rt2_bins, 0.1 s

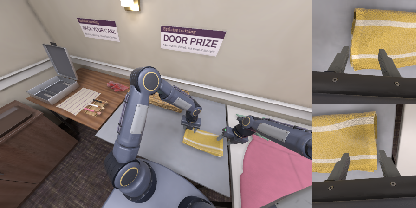R 484 -201 878, -2 15 -99, 14 -98 -15, 54. L 455 7 878, 2 -15 -99, 14 -98 15, 54. Base. Camera 42 38 1519, 59 33 -74, 49 -87 0

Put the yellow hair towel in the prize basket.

0 128 128 126 128 128 128 130 128 128 126 128 128 128 129 128 128 128
